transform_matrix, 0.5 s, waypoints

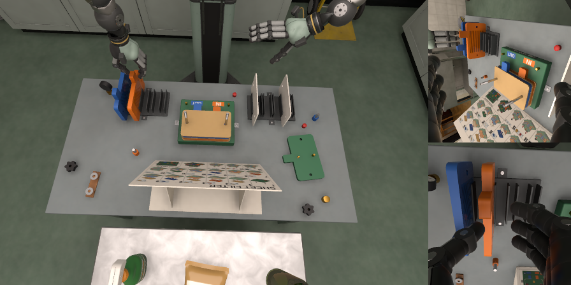R 430 -271 189, 0 0 -100, -13 99 0, 30, tips 0 -27 145, 23 21 147, 0 21 147, -23 21 146. L 392 193 295, 1 -78 -63, 0 63 -78, 126, tips 0 76 145, 23 -74 147, 0 -74 147, -23 -74 147. Base. Camera 987 32 906, -37 1 -93, -4 100 3
right matrix: -0.992 -0.130 0.002 0.430 -0.130 0.992 0.000 -0.271 -0.002 0.000 -1.000 0.189; gripper: 0.030; thumb: 0.000 -0.027 0.145; index: 0.023 0.021 0.147; middle: 0.000 0.021 0.147; ring: -0.023 0.021 0.146
left matrix: -1.000 -0.003 0.012 0.392 -0.011 0.629 -0.778 0.193 -0.005 -0.778 -0.629 0.295; gripper: 0.126; thumb: 0.000 0.076 0.145; index: 0.023 -0.074 0.147; middle: 0.000 -0.074 0.147; ring: -0.023 -0.074 0.147
base: 0.000 0.000 0.000

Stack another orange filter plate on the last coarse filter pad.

right matrix: -1.000 -0.021 0.001 0.419 -0.021 1.000 0.002 -0.293 -0.001 0.002 -1.000 0.177; gripper: 0.028; thumb: 0.000 -0.023 0.145; index: 0.023 0.022 0.146; middle: 0.000 0.022 0.146; ring: -0.023 0.022 0.147
left matrix: -1.000 -0.003 0.012 0.393 -0.011 0.629 -0.777 0.194 -0.005 -0.777 -0.629 0.295; thumb: 0.000 0.075 0.145; middle: 0.000 -0.073 0.147; ring: -0.023 -0.073 0.147
